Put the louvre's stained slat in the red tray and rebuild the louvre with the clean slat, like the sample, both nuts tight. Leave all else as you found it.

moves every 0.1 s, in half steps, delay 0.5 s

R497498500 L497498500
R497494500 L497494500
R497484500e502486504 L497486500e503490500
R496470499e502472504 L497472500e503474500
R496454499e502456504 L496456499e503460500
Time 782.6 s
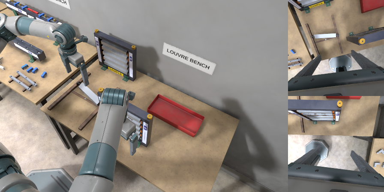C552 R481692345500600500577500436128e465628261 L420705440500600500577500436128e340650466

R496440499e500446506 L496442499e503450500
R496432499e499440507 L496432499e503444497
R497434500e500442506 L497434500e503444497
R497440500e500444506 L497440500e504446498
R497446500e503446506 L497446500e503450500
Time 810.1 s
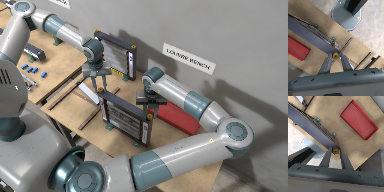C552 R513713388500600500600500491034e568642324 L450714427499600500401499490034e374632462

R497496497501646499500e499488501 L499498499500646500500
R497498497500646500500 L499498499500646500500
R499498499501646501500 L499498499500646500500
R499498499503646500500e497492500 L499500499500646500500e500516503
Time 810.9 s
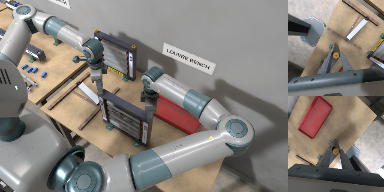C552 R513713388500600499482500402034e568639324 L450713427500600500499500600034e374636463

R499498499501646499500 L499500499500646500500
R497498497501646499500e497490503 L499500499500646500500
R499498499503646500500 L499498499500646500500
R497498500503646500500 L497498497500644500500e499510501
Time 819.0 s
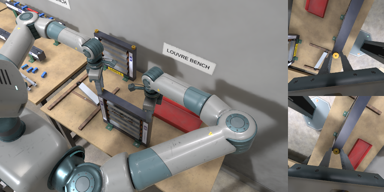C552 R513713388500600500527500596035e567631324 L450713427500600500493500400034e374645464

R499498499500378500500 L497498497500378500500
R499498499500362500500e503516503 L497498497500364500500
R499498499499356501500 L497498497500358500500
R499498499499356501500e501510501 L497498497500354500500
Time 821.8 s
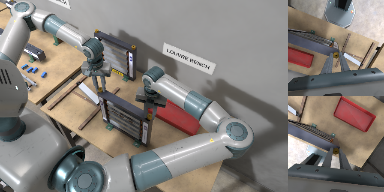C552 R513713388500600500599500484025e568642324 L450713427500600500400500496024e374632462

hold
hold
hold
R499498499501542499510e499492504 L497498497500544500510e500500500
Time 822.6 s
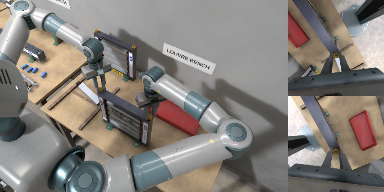C552 R513713388500600500593500538025e569643324 L450713427500600500416500445024e374630462

R499498499500644500500 L499500499499646499500e500518503
R499498499500646500500 L499498499499646499500
R497498500501646499500e499492504 L499498499499646499500
R497498500501646499500 L499498499501646499500
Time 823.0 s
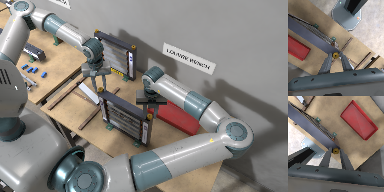C552 R513713388500600500600500491035e568642324 L450713427500600500401500490034e374631462

R497498500501644499500e500486500 L497498500501646499500
R499498499501644501500 L496498499500646500500
R497498497501646501500 L497498497500644500500e501514501
R497498497500646500500 L499500499500644500500
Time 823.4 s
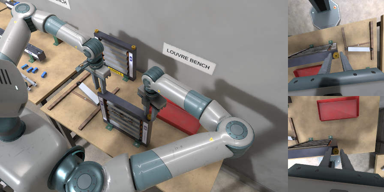C552 R513713388500600500552500415035e568640324 L450713427500600500432500574034e374635463

R499498499501646499500e499488501 L499498499500646500500
R499498499501646499500 L499498499500646500500
R499498499501646499500 L499498499500646500500
R497498497500646500500e499492501 L499500499500646500500e501514501
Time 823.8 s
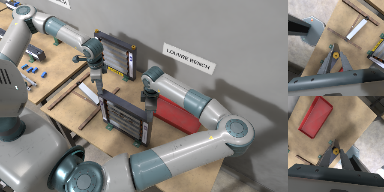C552 R513713388500600500482500402035e568639324 L450713427500600500499500600034e374637463

R499498499500646500500 L499500499500646500500
R499498499501646499500 L499498499500644500500
R499498499501644499500e497488503 L497498497500644500500e501512501
R499498499501644499500 L497498497500646500500
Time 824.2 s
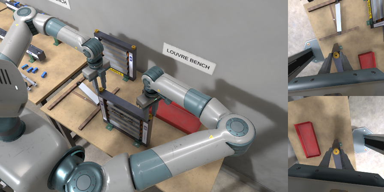C552 R513713388500600500415500447035e568637324 L450713427500600500573500568034e374639463

R499498499501646499500 L497498497500646500500
R497498497501646499500e496488502 L499498499500646500500e502512504
R497498497501646499500 L499498499500646500500
R499498499500646500500 L499498499500646500500
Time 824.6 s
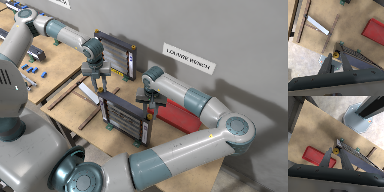C552 R513713388500600500404500528035e567636324 L450713427500600500600500492034e374641464

R499498499501638501500e496488502 L499498499500638500500e501510501
R499500499500598500500 L499500499500598500500
R499498499501554499500 L499500499500554500500
hold
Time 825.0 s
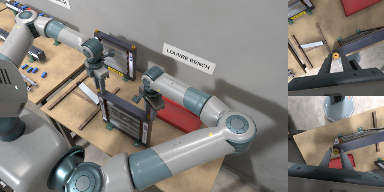C552 R513713388501600500456500590035e567634324 L450713427500600500561500420034e374643464

hold
hold
hold
R499498499500458500465 L499498499501458499466
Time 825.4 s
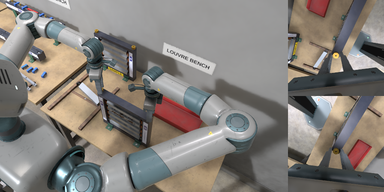C552 R513713388500600500524500597035e567631324 L450713427500600500495500400034e374645464

R499498499499414501500 L499498499501414499500
R499498499499378501500 L497496497500378500500e501490499
R499498499499362501500 L497496497500362500500
R499498499499356501500e500508503 L497496497500356500500
R499498499497354500500 L497496497500354500500
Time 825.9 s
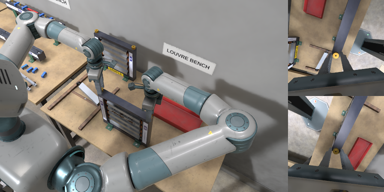C552 R513713388501600500529500596035e566631324 L450713427500600500490500401034e374645464

R499498499497354500500 L497496497500354500500
R499498499497354500500 L497496497500354500500e501488499
R499498499497354500500 L497496497500354500500
R499496499499354499500 L497496497500354500500
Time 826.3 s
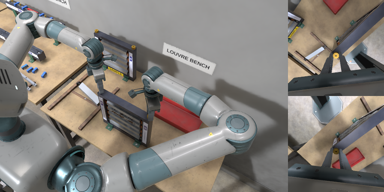C552 R513713388500600500473500596025e567633324 L450713427500600500546500411024e374644464

R500496497499354499500e500510506 L497496497500356500500e503484497
R500496497499356499500 L497496497500356500500
R500496497499356499500 L497494497500354500500
R500496497499354499500e499508507 L497494497500354500500e503484497
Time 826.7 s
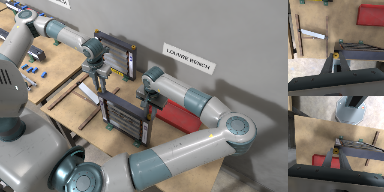C552 R513713388500600501406500535025e568635323 L450713427500600500599500484024e373642464

R500496497499354499500 L497494497500354500500
R500496497500354497500 L497494497500354500500
R500496497500354497500e499508507 L497494497500354500500e503484497
R500496497500354497500 L497494497500354500500
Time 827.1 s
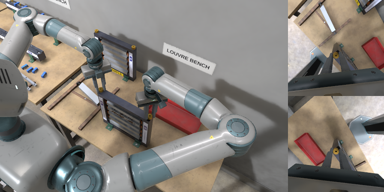C552 R513713388500600501407500463024e568637323 L450713427500600500584500554024e373640463

R499496499500354497500 L497494497500354500500
R500494500500354497500e499508507 L497494497500354500500e500482497
R500494500500354497500 L497494497500354500500
R499496499500354500500 L497494497500354500500
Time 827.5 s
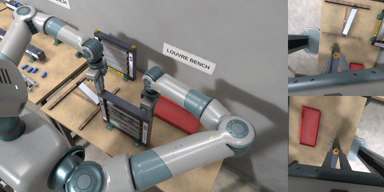C552 R513713388499600500465500406024e568639323 L450713427500600500517500599024e374637463

R499498499500354500500e500508503 L499498499500354500500e503486497
R499498499500354500500 L499498499500356500500
R500498500501356499500 L499496499500356500500e500482497
R499496499500362500500 L499496499500362500500
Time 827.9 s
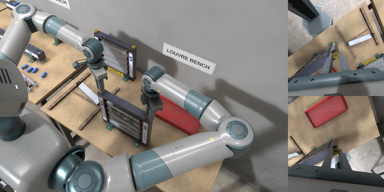C552 R513713388500600500546500411024e568640324 L450713427500600500438500579024e374635463

R499498499499402499500 L499498499500400500500
R499498499499446499500
L499498499500480500500
R499498499500494500500
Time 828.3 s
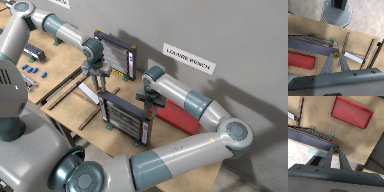C552 R513712388500600500597500474024e568642324 L450712427500600500400500507024e374632462

hold
hold
hold
R499480499 L496484499
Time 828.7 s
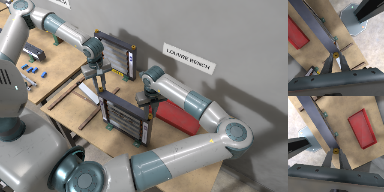C552 R513712388500600500594500535024e568643324 L450712427500600500415500447024e374629461

R503464494500506500500 L492468500500504500500
R527450476501530499500e507472463 L467452510500526500500
R554450455501558499500e513474429 L440448521500552500500
R577470435500586500500e520490397 L412464531500580500500
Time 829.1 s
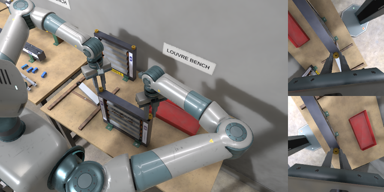C552 R513712388500600500593500537024e568643324 L450712427500600500416500445024e374629461

R584500428500604500500e521504384 L397490534500598500500
R577538432500614500500 L400522531500608500500
R562570443500618500500 L410550522500612500500e408550500
R542602454500618500500 L427578509500612500500e432556501
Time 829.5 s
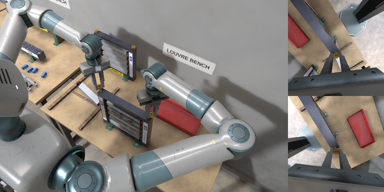C552 R515707386500600500596500529024e569641322 L448707428500600500412500452024e372627461

R528622463499618499500 L443598497500614500500
R518632468501618499500 L451612488500614500500
R514636470501618499500 L457618482500614500500
R511638470501618499500 L458622481500614500500e479574502
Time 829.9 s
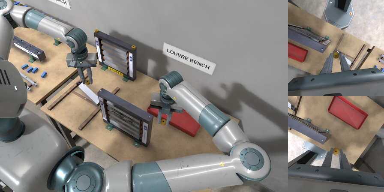C552 R529708375500600500596500471024e572640304 L432706433500600500400500505024e354630461

R511638470501616499500 L459622479501612499500e484570499
R513638471501616499500e500544492 L461624481501612499500e486566498
R513638471501614499500e495564488 L461624481500612500500e487564499
R510634474503602500500e494566492 L459624482500612500500e490562493
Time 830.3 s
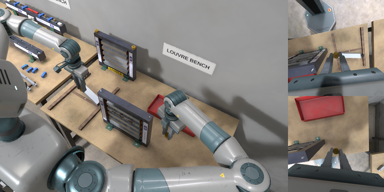C552 R534728369500600500556500417024e573649296 L423723433500600500424500564024e344640462

R507630477501584501500 L459622482500610500500e494562495
R505618486503556500500 L465622485500596500500e498560496
R502600491501532499500 L472620486500578500500e506560497
R501568496 L481610491500552500500e511558497
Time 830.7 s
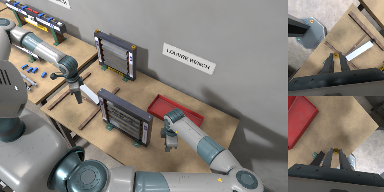C552 R536752365500600499493499400024e573660292 L416744430500600500478500598024e341652462

R500538497 L488594495501530499500e514550496
R499514499500502500500 L493564496501514499500
L496536496
hold
